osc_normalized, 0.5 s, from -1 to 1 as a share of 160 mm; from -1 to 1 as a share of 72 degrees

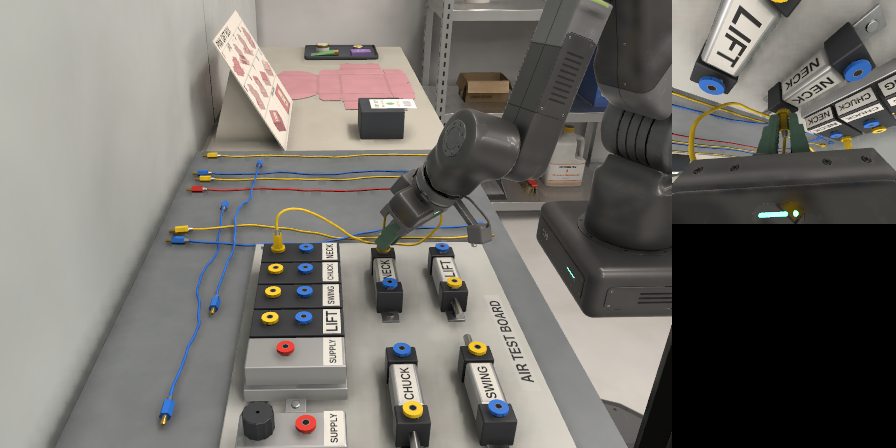R 472 85 70, 42 -40 -82, 69 72 0, 12. Base. Camera 571 898 524, -2 -88 -47, -100 2 0

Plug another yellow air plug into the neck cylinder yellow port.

[0.000, 0.000, 0.000, -0.001, 0.005, 0.001, 0.50, 0.000, 0.000, 0.000]
